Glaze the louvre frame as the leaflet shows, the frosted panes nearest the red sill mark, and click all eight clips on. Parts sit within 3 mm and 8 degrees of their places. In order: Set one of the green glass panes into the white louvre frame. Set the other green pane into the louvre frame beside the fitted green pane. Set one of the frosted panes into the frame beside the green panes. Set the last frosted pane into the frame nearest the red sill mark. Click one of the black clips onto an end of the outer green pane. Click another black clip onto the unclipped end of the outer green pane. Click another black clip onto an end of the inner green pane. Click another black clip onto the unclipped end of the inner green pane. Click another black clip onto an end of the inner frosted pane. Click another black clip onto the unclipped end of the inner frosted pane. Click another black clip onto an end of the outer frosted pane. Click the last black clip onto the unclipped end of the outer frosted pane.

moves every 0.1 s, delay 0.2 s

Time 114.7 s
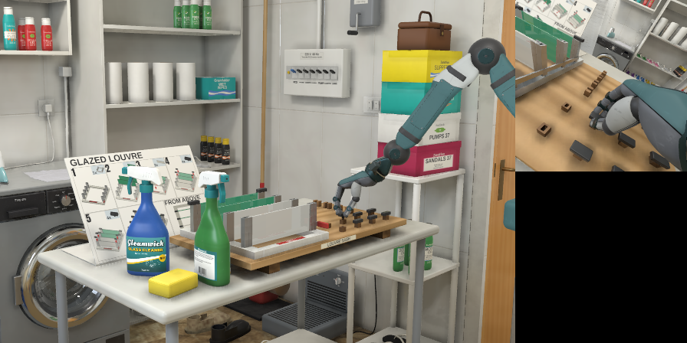C509 R565605716473594479428495569009t515536624i521560625m504559625e655491690

R484453506
R470463511
R458476515
R452489518500500500500
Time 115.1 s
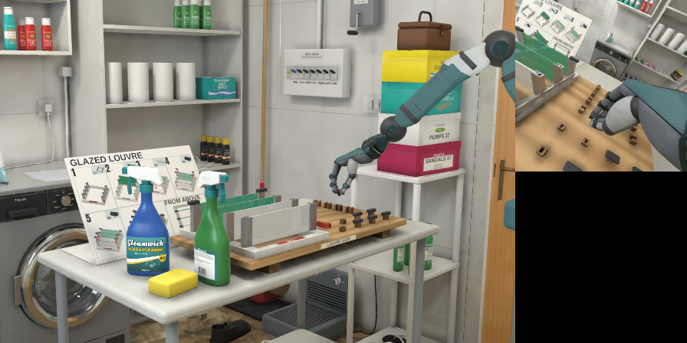C509 R560587718473594479428495569009t515536624i521560625m504559625e663486687

R454497518
R464500514
R475501510
R488500505
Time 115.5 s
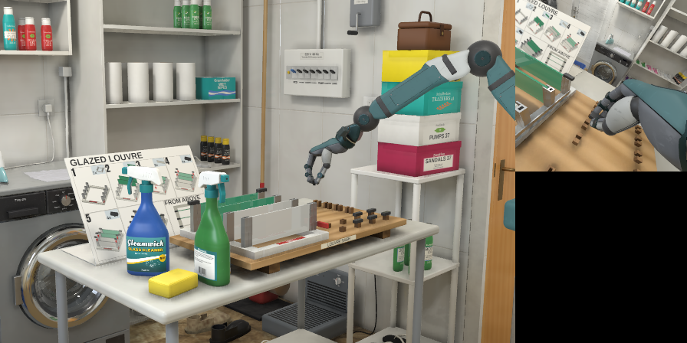C509 R541583725474594479428496569009t515536624i521560625m504559625e653493691

R496500502
hold
hold
B502500500
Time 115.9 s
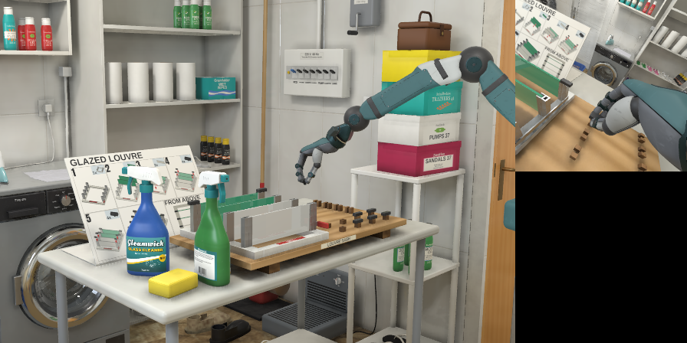C509 R537583727473594479428495569009t515536624i521560625m504559625e648497693

B509500500
B520500500
B531500500
B541500500
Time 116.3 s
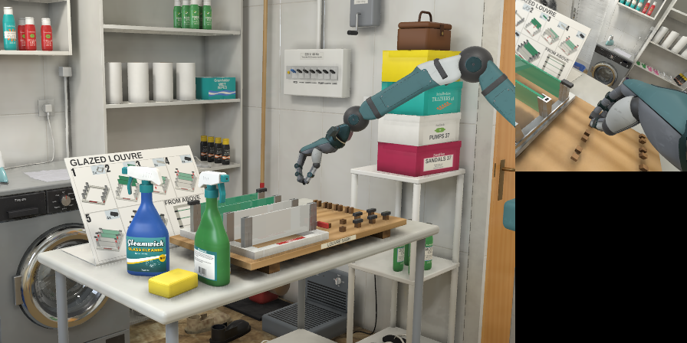C509 R535582725473594479428495569009t515536624i521560625m504559625e647497692

B549500500
B557500501
B563500501
B567500500
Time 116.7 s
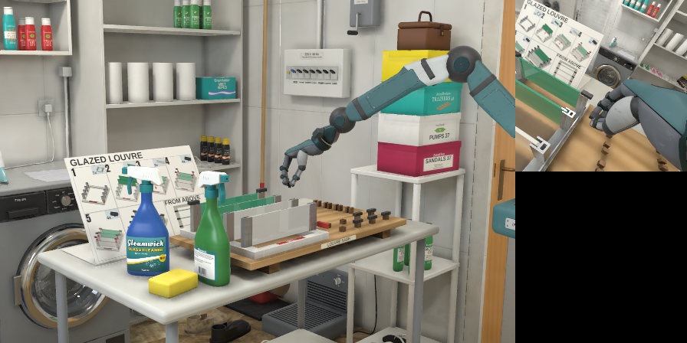C509 R522583713473594479428495569009t515536624i521560625m504559625e636497680

B569500500
B570500500
B570500500
B568500500
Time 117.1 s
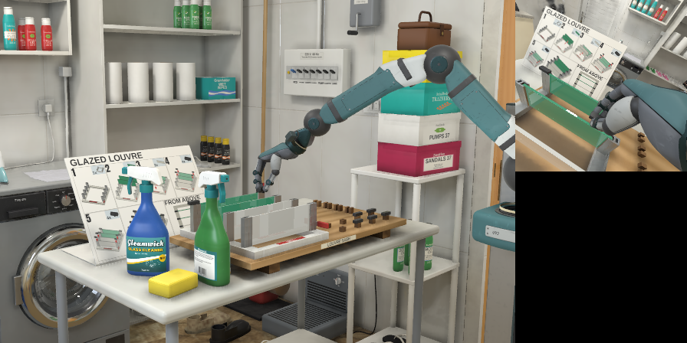C509 R502583693473594479428495569009t515536624i521560625m504559625e616497661

B563500500
B557500500
B549500500
B541500501
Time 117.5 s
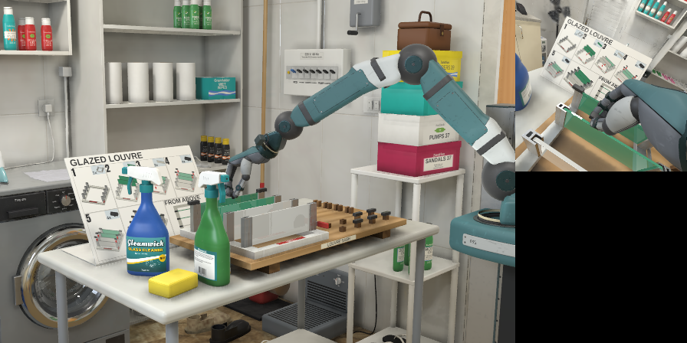C509 R482583673473594479428495569009t515536624i521560625m504559625e596497641

B531500501
B521500500
B510500500
hold
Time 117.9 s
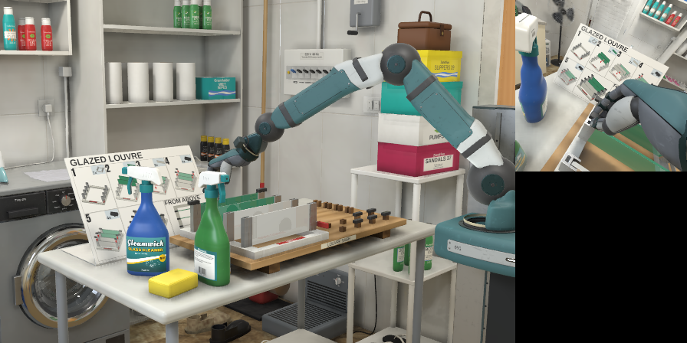C509 R471583662473594479427495569009t515536624i521560625m504559625e583497629

hold
hold
hold
R499503499
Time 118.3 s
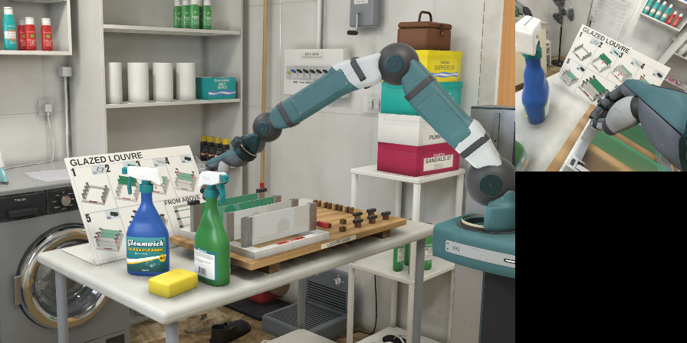C509 R470583661473594479428495569009t515536624i521560625m504559625e582497627

R499506499
R498507499
R499506499
R500504499
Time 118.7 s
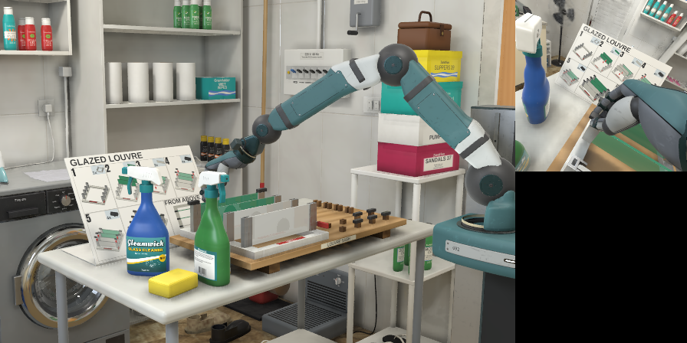C509 R470584661473594479427495569009t515536624i521560625m504559625e581497627

hold
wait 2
R500501500
R501502500
R501504500
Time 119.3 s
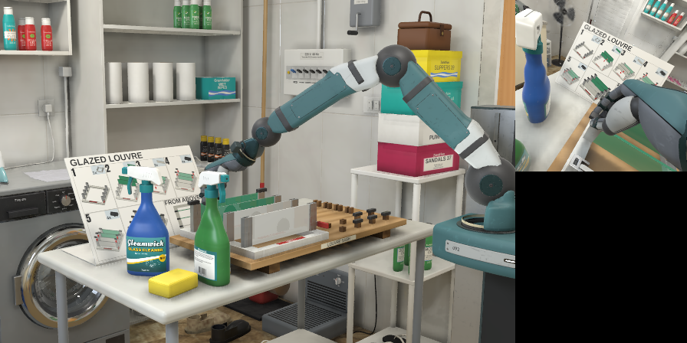C509 R470586660473594479427495569009t515536624i521560625m504559625e580498627

R500504500
hold
hold
hold
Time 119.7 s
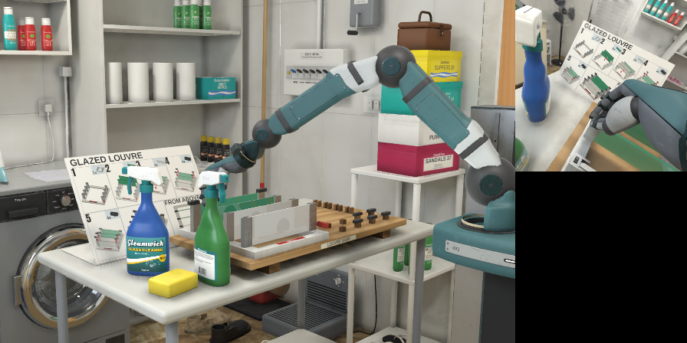C509 R470587660473594479427495569009t515536624i521560625m504559625e580498627

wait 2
R500502500t501522491i499485494m501491495
R500504500t501523490m501490495
R500506500
R500507500i500485494m501491496
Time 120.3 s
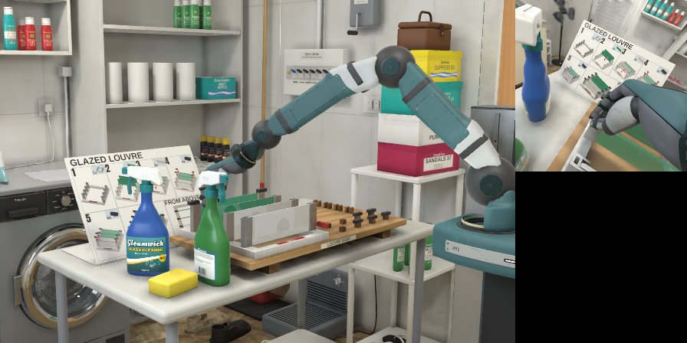C509 R470587660473594479427495569009t515536624i521560625m504559625e580499627

R501510500500500499500
R501512500
R500513500
R500514500
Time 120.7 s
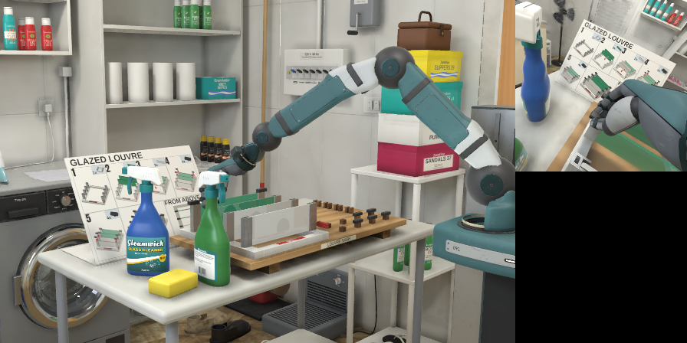C509 R470588661473594479427494569008t516536624i521559625m505558625e579499628

Rt502525490m499492497
R500512500
R500508500
R500504500
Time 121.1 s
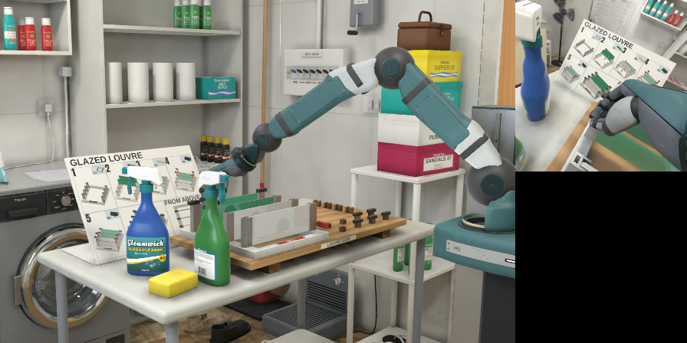C509 R470589661472594479427494568008t516536624i521559624m504558624e579499628

R500500500
R500497500
hold
hold
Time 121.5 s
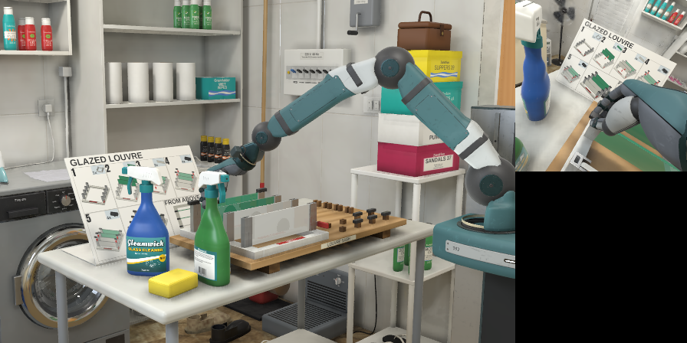C509 R470588661474594479427495568008t516536624i521559625m503559625e579499628

Rt502519493i499489496m501494497
R500498500t501506498i500496499m500498499
Rt500499500i500501500m500501500
Rt500497500i500503500m500503500
Rt500496500i500505500m500505500
Rt500493500i500507500m500507500
Ri500504500m500505500
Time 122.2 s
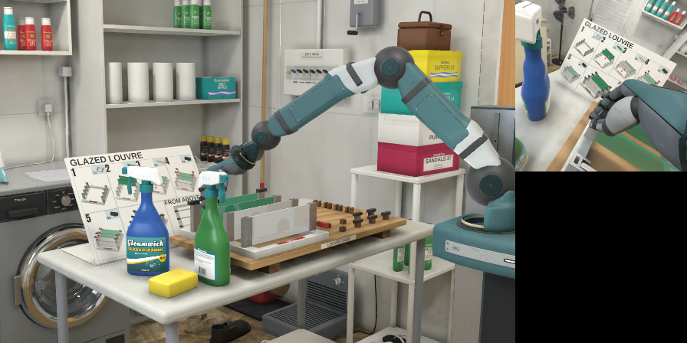C509 R470588661474594479427495568013t515533624i521561625m503560625e580499628

Rt500496500
R501499500t500499500
R501490500
R503481499
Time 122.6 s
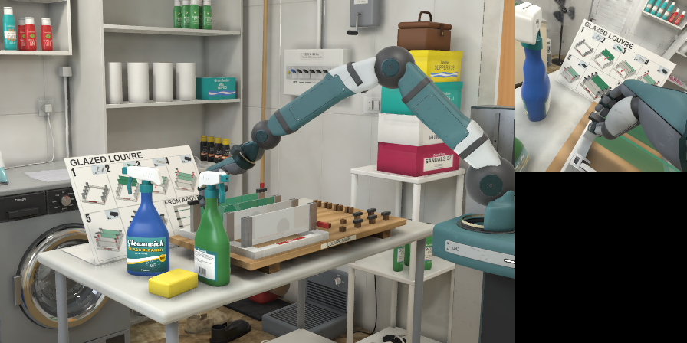C509 R470588661474594479427495568025t515527624i521567625m503566625e580499628

R514479495
R528485490
R541492486
R550498484m501500500
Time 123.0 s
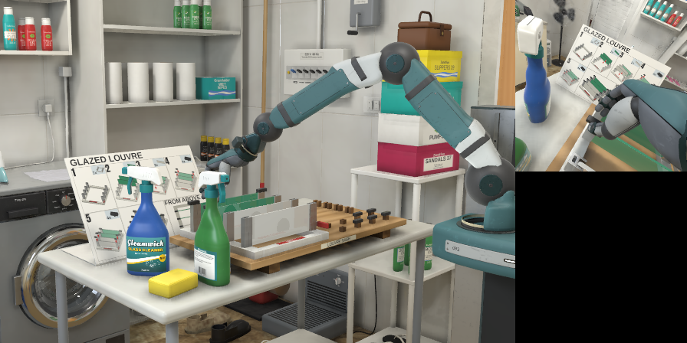C509 R472582660474594479427495569025t515527624i521567625m504567625e583495626

R553501483
R554502483501500499500
R552502483
R548502484
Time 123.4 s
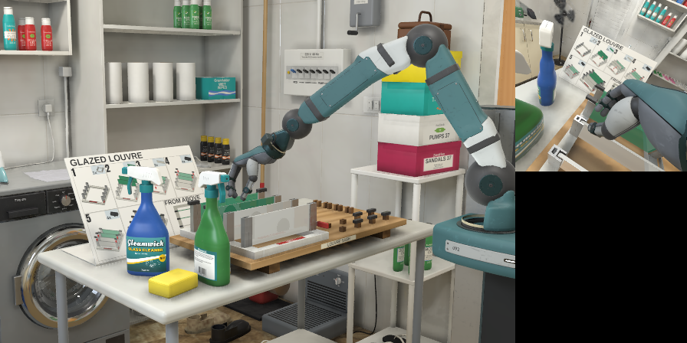C509 R491580654473594479428494569025t515527624i521567625m504567625e598485621

R537502487
R525501492
R513501496
hold
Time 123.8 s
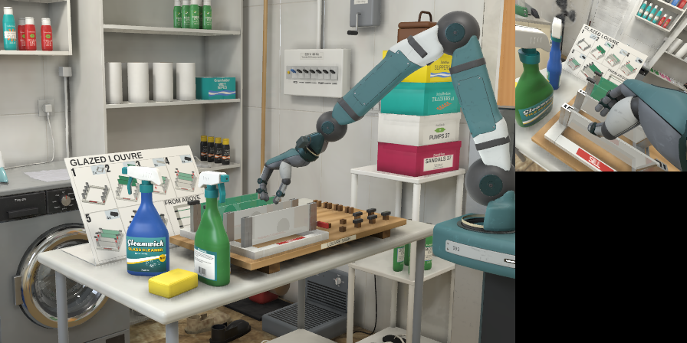C509 R511580647473594480427494569025t515527624i521567625m504567625e613479616

hold
hold
hold
hold
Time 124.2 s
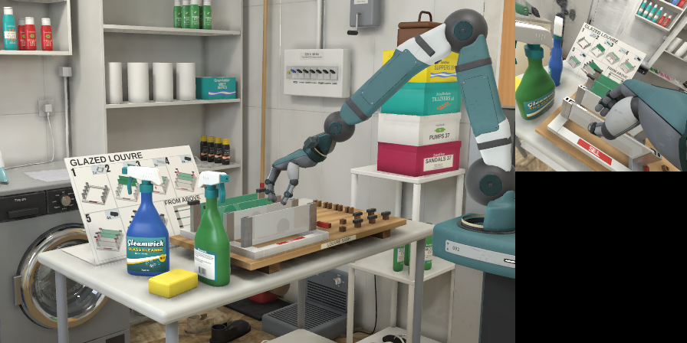C509 R514581646474594480427494569025t515527624i521567625m504567625e615479615

B494500500
B484500500
B472500500
B462500500
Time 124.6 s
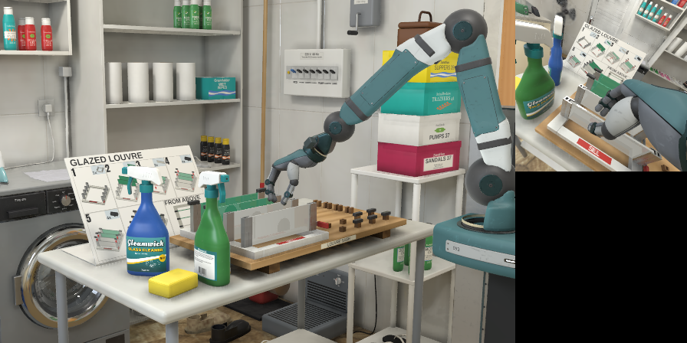C509 R515581647474595480427495569025t515527624i521567625m504567625e616479615

B452500500
B444500499
B437500499
B433500499
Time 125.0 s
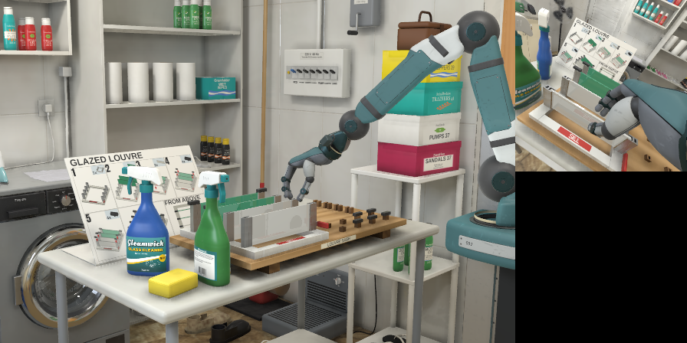C509 R527581659474594480427495569025t515527624i521567625m504567625e626479626

B431500500
B431500500
B434500500
B438500499
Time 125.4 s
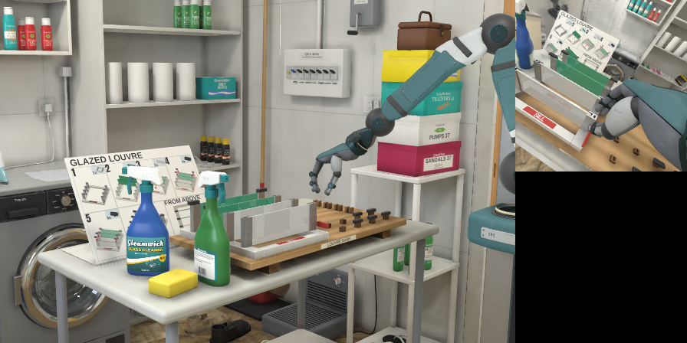C509 R547581679474594480428495569025t515527624i521567625m504567625e646479645

B444500499
B452500499
B462500500
B473500500
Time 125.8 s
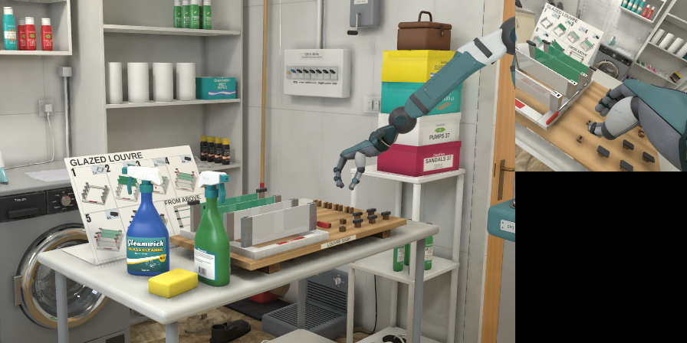C509 R565581697474594480428495569025t515527624i521567625m504567625e664479663

B485500500
hold
hold
hold
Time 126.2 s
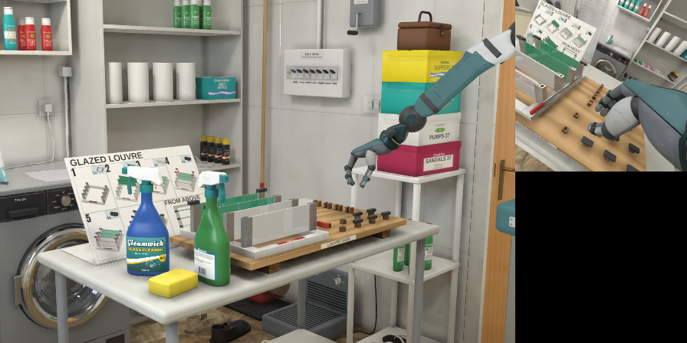C509 R572580704474594480428495569025t515527624i521567625m504567625e673479672

hold
R502510501
R502521502
R503532504501500499500
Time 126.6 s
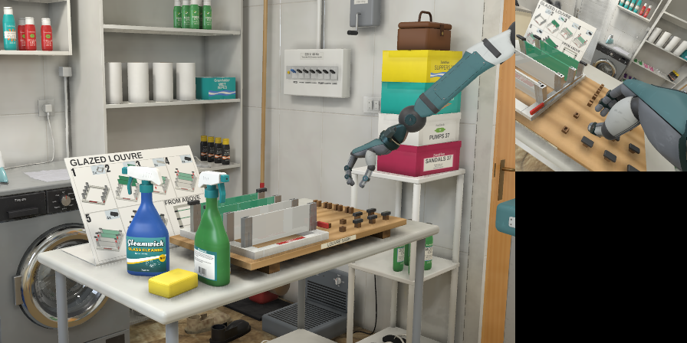C509 R572581704474594480428494569025t515527624i521567625m504567625e673479672

R504538505
R504539504501500499500
R504536503
R502528502
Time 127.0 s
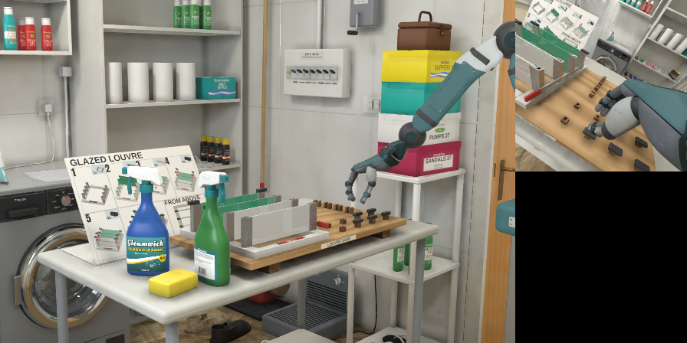C509 R573595705475595481428495569025t515527624i521567625m504567625e666481675

R501521501
R501515501
R501513500
R500508500
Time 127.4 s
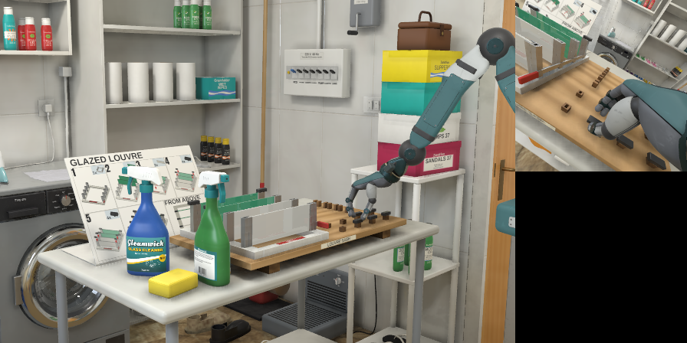C509 R574606706475595481428495569025t515527624i521567625m504567625e657485679

R500503500
hold
Rt500505500i500497500m500495500
hold
Rt500505500i500497500m500495500
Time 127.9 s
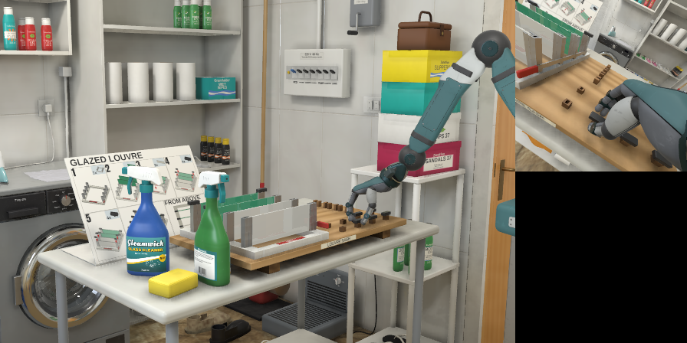C509 R574608706475595481428495569025t515527624i521567625m504567625e654487680

Rt500504500i500497500m500495500
Rt500504500i500497500m500495500
Rt500504500i500497500m500495500
Rt500499500i500496501m499500500
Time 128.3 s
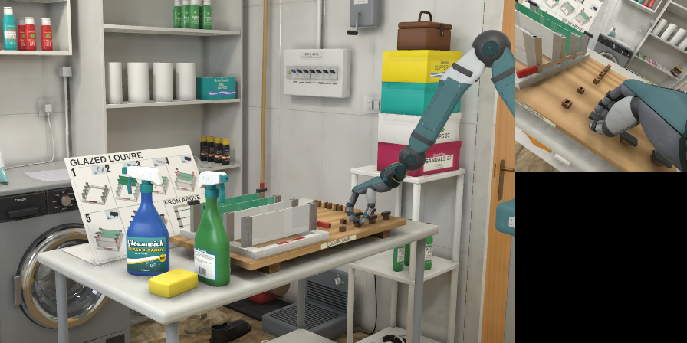C509 R574608706475595481428495569015t515532624i521563625m505561625e654487680

Rt500501499i501500500m500499499
Rt500508498i500497499m500497499
Rt501516495i500494497m500494498
Rt502520493i499490496m500493497
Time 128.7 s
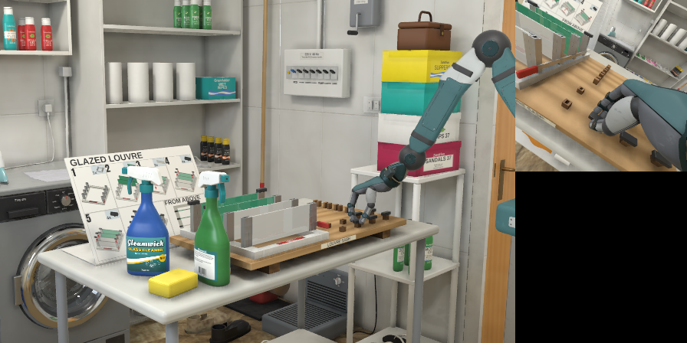C509 R574608706475595481428495569012t515533625i521561626m504559626e654487680

hold
Rt501517494i499490496m501492496
hold
hold
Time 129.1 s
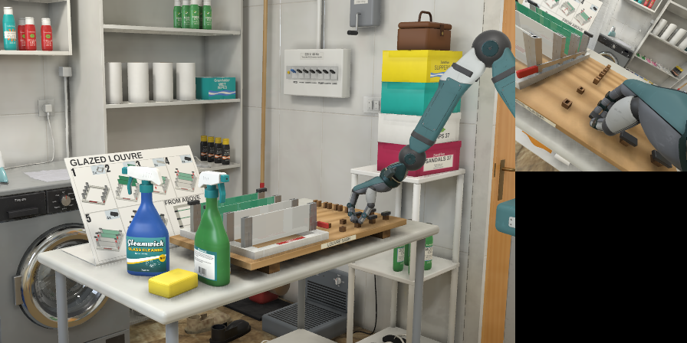C509 R574608706475595481428495569009t516536624i521560625m504558626e654487680

R500494500
R500488500
R500479500
R499472500
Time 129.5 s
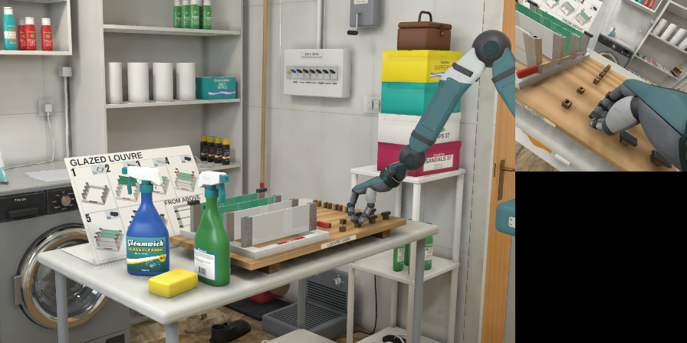C509 R574608706475595481428495569009t516536624i520560624m505558625e655486680

R497462501
R492457503
R481460508
R469469513
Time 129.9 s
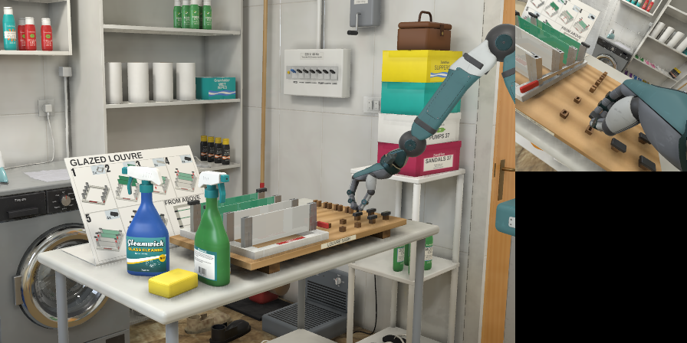C509 R574596706475595481428495569009t516536624i520560624m505558625e663482676

R459482517
R455492518
R453498518
R454500519500500500500
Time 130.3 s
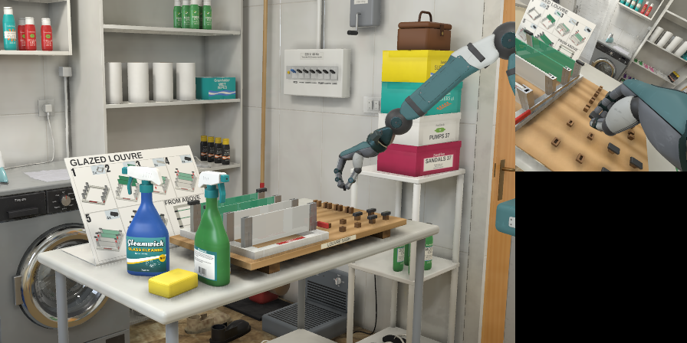C509 R562583711475595481428495569009t516536624i520560624m505558625e663482676

R456501518
R460501517
R469500513
R480500509
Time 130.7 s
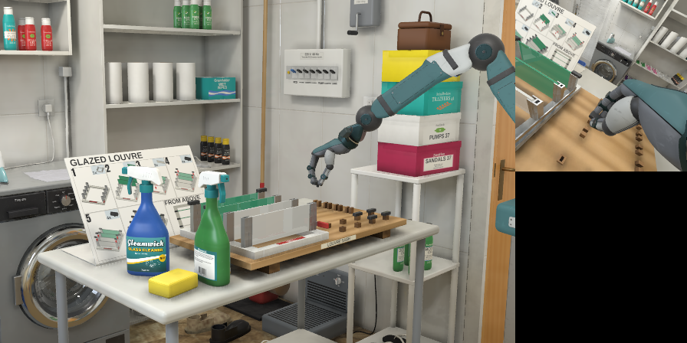C509 R543583719477595481428496569009t516536624i520560624m505558625e649490682

R490500504
hold
hold
hold
